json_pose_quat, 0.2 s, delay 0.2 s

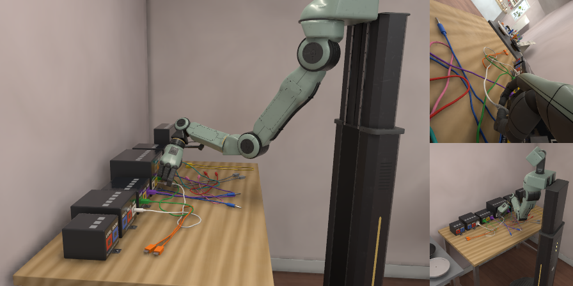R 566 -286 45, 26 -2 -96, 30 95 6, 0, tips 22 43 128, 28 68 131, 8 54 76, -13 52 68. Base. Camera 646 1164 525, -18 -96 -20, -98 18 1
{"arm": {"position": [0.566, -0.286, 0.045], "rotation": [0.134, 0.155, 0.979, 0.009], "gripper": 0.000, "thumb": [0.022, 0.043, 0.128], "index": [0.028, 0.068, 0.131], "middle": [0.008, 0.054, 0.076], "ring": [-0.013, 0.052, 0.068]}, "base": [0.000, 0.000, 0.000]}

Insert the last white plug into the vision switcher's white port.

{"arm": {"position": [0.574, -0.288, 0.035], "rotation": [0.135, 0.153, 0.979, 0.006], "thumb": [0.025, 0.051, 0.125], "index": [0.026, 0.058, 0.125]}}
